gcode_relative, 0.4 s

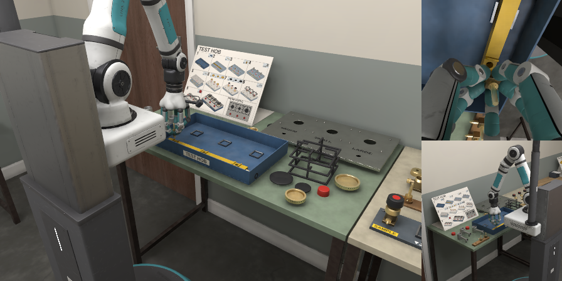R 364 72 77, -11 -1 -99, -80 59 8, 15, tips 0 -16 146, 14 -5 147, 9 12 146, -9 12 146, -16 -5 146. Base. Camera -418 -760 632, 68 57 -47, 63 -77 -3

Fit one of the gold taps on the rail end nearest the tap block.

G91 G1 X0.3 Y0.1 Z-18.0 A0.0 B0.0 C0.0 S0.1
